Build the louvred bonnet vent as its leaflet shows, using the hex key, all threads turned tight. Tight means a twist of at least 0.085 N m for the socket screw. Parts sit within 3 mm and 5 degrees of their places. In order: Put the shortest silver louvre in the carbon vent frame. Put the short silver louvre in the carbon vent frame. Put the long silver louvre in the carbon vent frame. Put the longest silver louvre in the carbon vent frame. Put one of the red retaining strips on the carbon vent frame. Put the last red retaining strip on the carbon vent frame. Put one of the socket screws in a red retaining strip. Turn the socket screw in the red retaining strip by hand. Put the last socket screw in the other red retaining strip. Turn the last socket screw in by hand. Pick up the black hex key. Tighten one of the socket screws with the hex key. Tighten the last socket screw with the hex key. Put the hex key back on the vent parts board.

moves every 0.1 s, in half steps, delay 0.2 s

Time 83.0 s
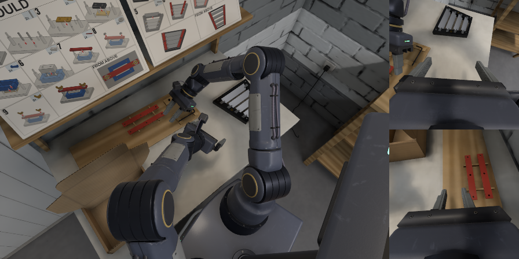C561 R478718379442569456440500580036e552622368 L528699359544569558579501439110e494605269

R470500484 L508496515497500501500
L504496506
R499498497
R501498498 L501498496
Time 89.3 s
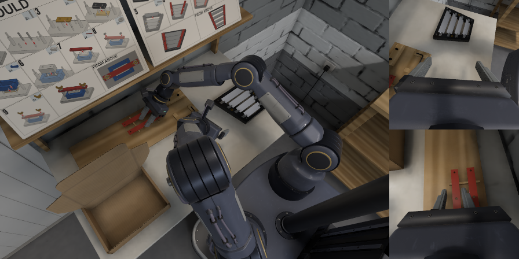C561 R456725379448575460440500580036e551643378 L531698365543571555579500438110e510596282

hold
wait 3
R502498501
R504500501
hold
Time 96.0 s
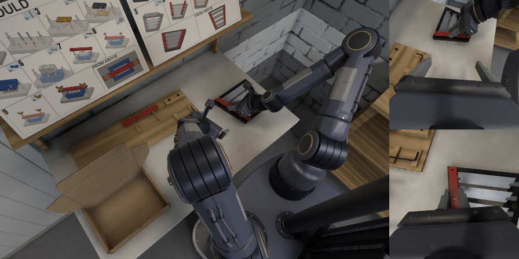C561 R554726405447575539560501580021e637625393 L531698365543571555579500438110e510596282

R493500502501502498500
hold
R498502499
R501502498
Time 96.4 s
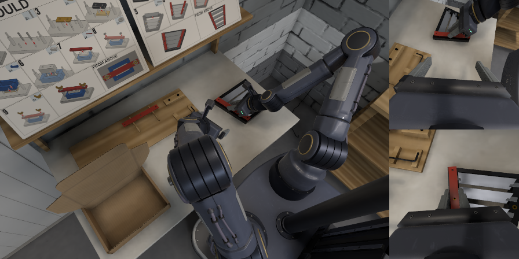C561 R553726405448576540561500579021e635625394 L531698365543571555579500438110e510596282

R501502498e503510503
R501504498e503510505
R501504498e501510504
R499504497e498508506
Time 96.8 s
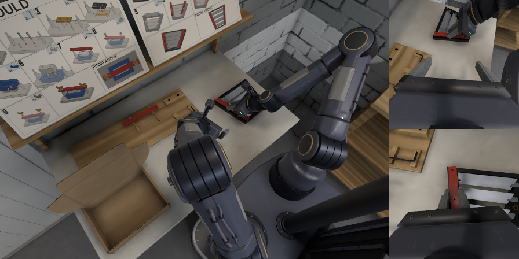C561 R553727405448576540561500579021e636627395 L531698365543571555579500438110e510596282

Re499506504
hold
hold
R501500498500500500510
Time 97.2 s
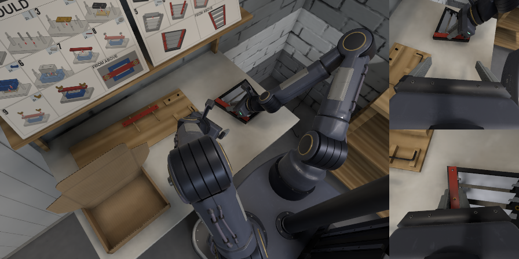C561 R552728405448576540561500579021e636628395 L531698365543571555579500438110e510596282

R501500498500500500507
R501498498
hold
hold
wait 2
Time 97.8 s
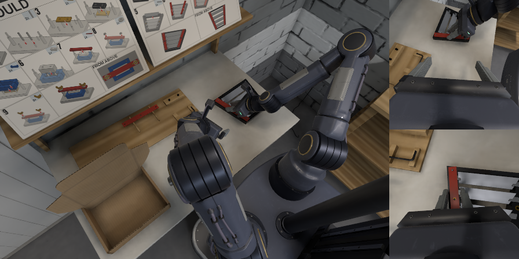C561 R552728405448576540561500579028e636628395 L531698365543571555579500438110e510596282

hold
R501496498
R501492498
R497482497500498500500
R489470496500496500500
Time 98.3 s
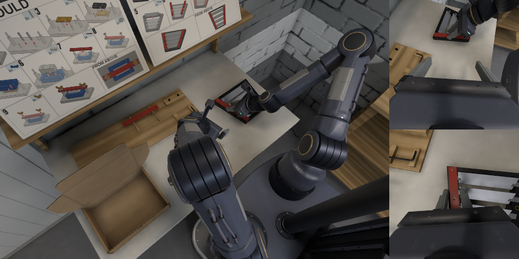C561 R552728405448576540561500579028e636627395 L531698365543571555579500438110e510596282

R467466498500490500508
R440474497500480500500
R415488497502470501500
R400496497501466503500e436510521
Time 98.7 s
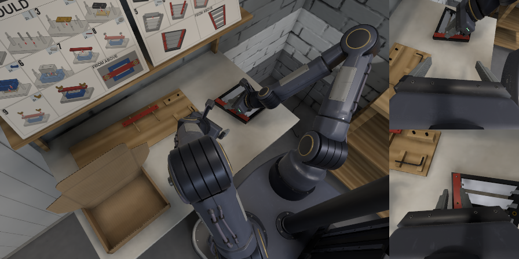C561 R543722405444576534552500585036e631621392 L531698365543571555579500438110e510596282

R391500494501462503500e424512520
R393500493501462503500e414504512
R392500490502462501500e403498502
R390500489500460500500
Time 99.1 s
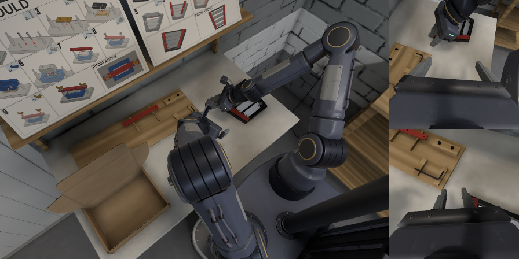C561 R524723405437575520531500595036e615622395 L531698365543571555579500438110e510596282

R390502488499460502500
R392500482501462503500
R397502475501464503500
R396500470499462502500
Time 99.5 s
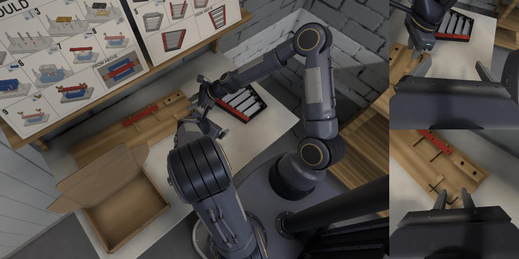C561 R498723401433574499499500600036e591621392 L531698365543571555579500438110e510596282

R396502470499462502500
R396502470499462502500
R398502471501462503500
R398502471501462503500
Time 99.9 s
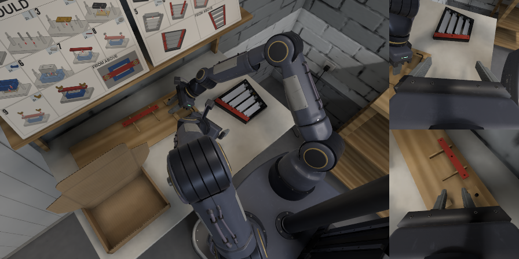C561 R475724395435573480471501596036e571628387 L531698365543571555579500438110e510596282

R403500475499464502500
R408500479499468502500
R423500484499474502500
R443500488499480502500
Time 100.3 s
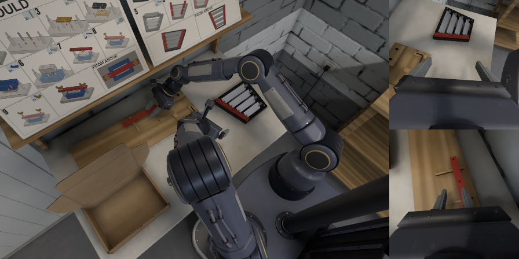C561 R455725390442573463447501585036e554644382 L531698365543571556579500438110e510596282

R465498493501486503500
R484496497
hold
hold
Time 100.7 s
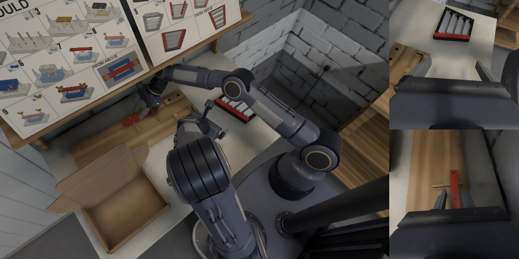C561 R448725389445572459440500580036e547657378 L531698365543571556579500438110e510596282

hold
hold
hold
R504498501
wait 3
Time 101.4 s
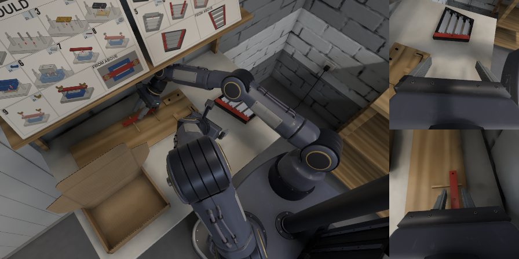C561 R449725389444572459440500580036e547657378 L531698365543571556579500438110e510596282

R503506497
R503514497
R503516497
R501512498
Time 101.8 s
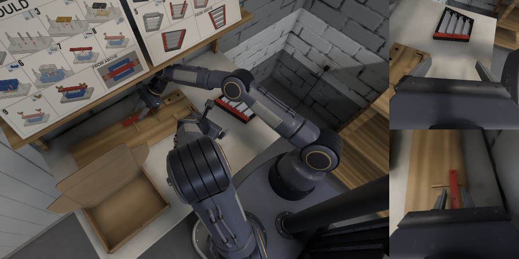C561 R449727389444572459440500580036e547657378 L531698365543571556579500438110e510596282

R501506498
hold
hold
R503498499498498499464
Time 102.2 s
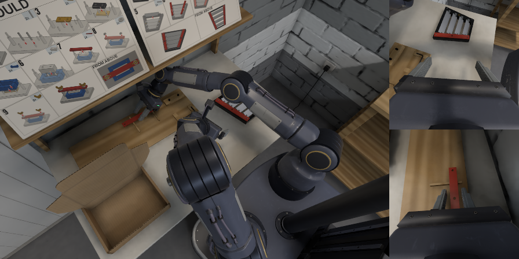C561 R449729389444572459440500580036e547659378 L531698365543571556579500438110e510596282

hold
R503500497500500500500
hold
hold
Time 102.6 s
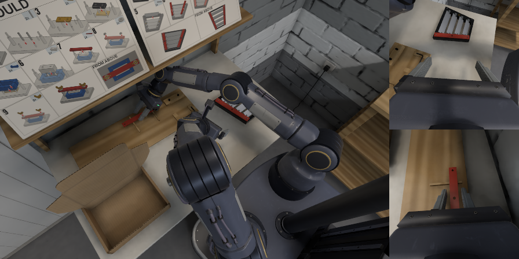C561 R449729389445572458440500580022e546660378 L531698365543571555579500438110e510596282

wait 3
R503494499
R504488499
R515480499500506500500
R530476497500512500500
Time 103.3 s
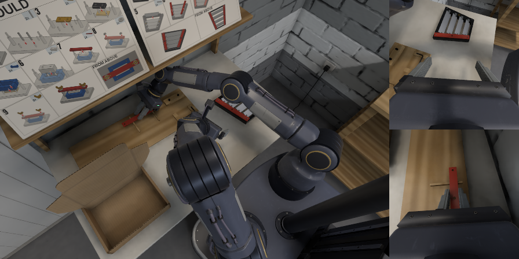C561 R449727389444572458440500580021e547659378 L531698365543571555579500438110e510596282

R553480498500520500500e542408514
R571488496500524500500e555408518
R584494502500530500500e568416522
R598496509500534500500e578424525
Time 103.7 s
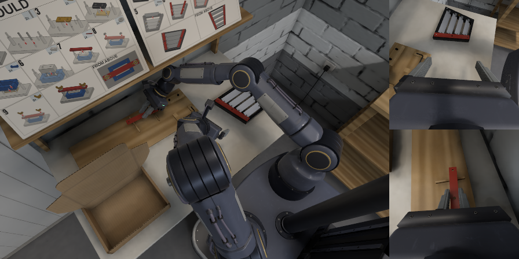C561 R460724389438572468454500589021e555641381 L531698365544571555579500438110e510596282

R603500519500536500500
R606498528500538500500
R603500533498538499500
R604500536498538499500
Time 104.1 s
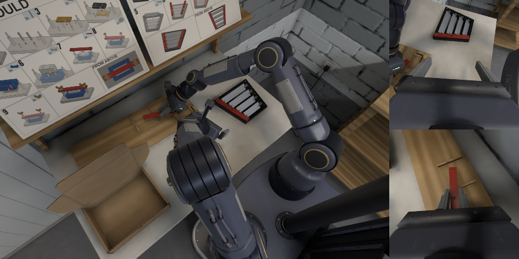C561 R479724393432571484476499597021e574627388 L531698365544571555579500438110e510596282

R604500536498538499500
R602498535500538500500
R602498535500538500500
R606498537500538500500
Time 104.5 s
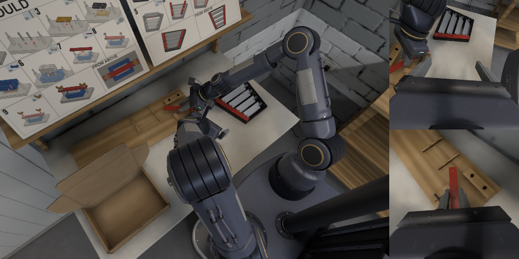C561 R503724402430572505508500600021e596626396 L531698365544571555579500438110e510596282

R605498538500538500500
R605498538500538500500e604518504
R606498537500540500500e598516496
R608498537500540500500e590510487
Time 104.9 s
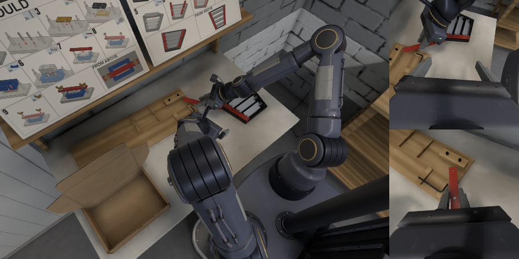C561 R523724410434572522532501595021e620629400 L531698365543571555579500438110e510596282

R608498535500540500500e582504480
R605498534500538500500e573500475
R606498537500538500500e569496470
R608498537500538500500e564494466
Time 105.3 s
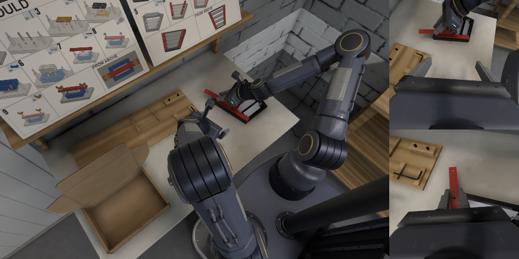C561 R549723419444572542561501580021e639630396 L531698365543571555579500438110e510596282

R608498535502540501500e558492464
R609498533501540498500e552490464
R600500530501536498500e543492466
R587504528500532500500
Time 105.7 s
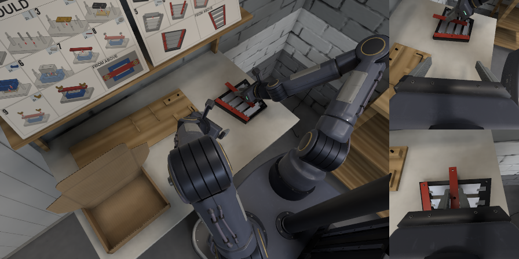C561 R569723426457572554579501562021e652628388 L531698365543571555579500438110e510596282

R565508519502524501500
R537508510502514501500
R514508502
hold
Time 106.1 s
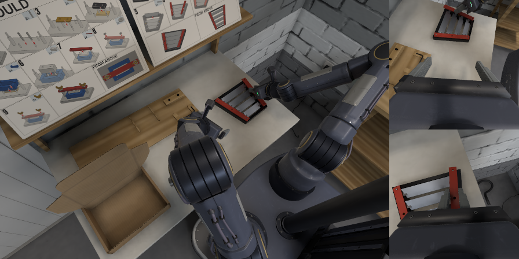C561 R583725431467571562588501547021e658629384 L531698365543571555579500438110e510596282

hold
hold
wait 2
R497496495
hold
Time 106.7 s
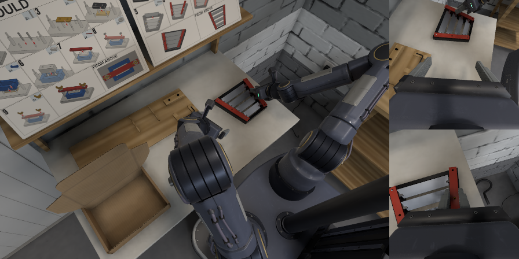C561 R583726431467571562588501547021e658629384 L531698365543571555579500438110e510596282

hold
hold
R501500498499500497500
R501502498
R501502498499500497500
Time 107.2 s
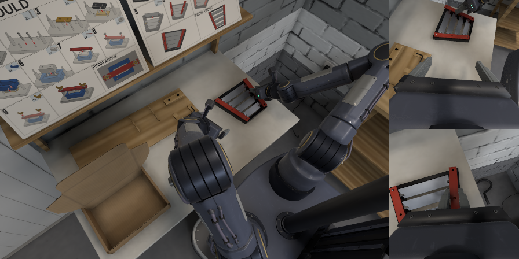C561 R583726431467572561588500547021e657629384 L531698365543571555579500438110e510596282

R501502498
R501502498
R501504498
R501504496
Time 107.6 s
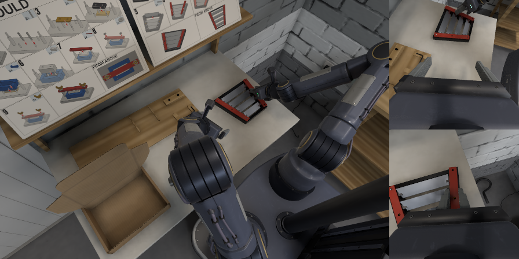C561 R583727431468573561588500547021e657629385 L531698365543571555579500438110e510596282

R501504496
R499502497
R499502497
hold
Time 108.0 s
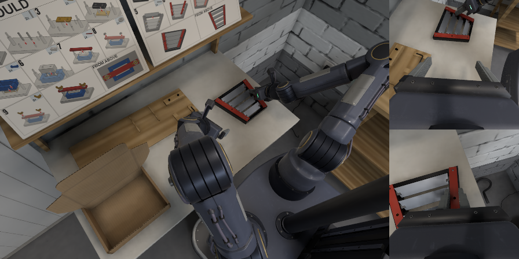C561 R583728431468573561588500547021e657630385 L531698365543571555579500438110e510596282

hold
R501498498
hold
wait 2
R501498498500500500510
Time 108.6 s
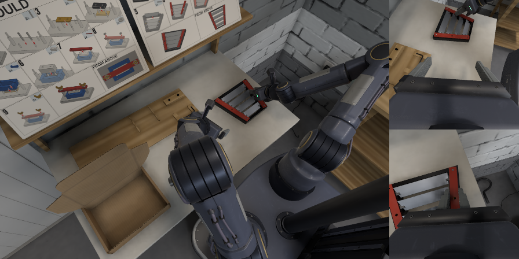C561 R583728431468573561588500547021e657631386 L531698365543571555579500438110e510596282

R501498498500500500507
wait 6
R499494497
R499490497
R495482496
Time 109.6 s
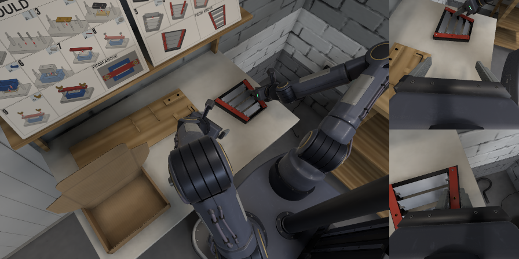C561 R583728431468573561588500547028e657630385 L531698365543571555579500438110e510596282

R490470497
R470464501500498500494e475470498
R444466505e459482516
R418476507500498500500e443494534
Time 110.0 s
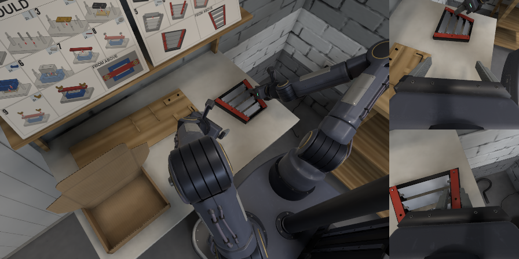C561 R582724431468573561588500547028e654625384 L531698365543571555579500438110e510596282

R403484506498496499500e431506543
R394486508498496499500e426514545
R391486507498494499500e425518543
R396490504e424520539
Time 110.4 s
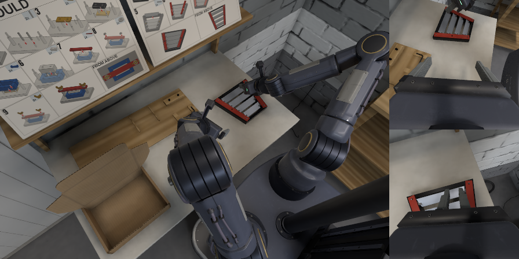C561 R560719433466573559587500549022e640626392 L531698365543571555579500438110e510596282

R393490499498496499500e421524535
R396494489499494497500e422528532
R395500479
R396506470500496500500
